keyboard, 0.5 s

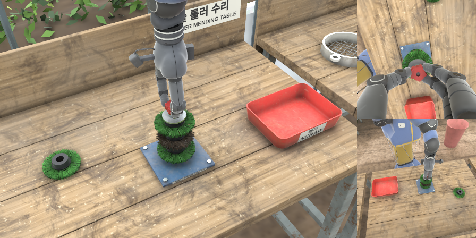R -33 561 675, 0 100 1, -23 -1 97, 22, tips 0 -21 175, 15 23 177, -15 23 177. Base. Camera 746, -3 67 74, 100 4 0

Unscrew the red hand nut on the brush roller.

> e1 z7 thumb 0 -19 8 index 0 16 4 middle 0 16 3
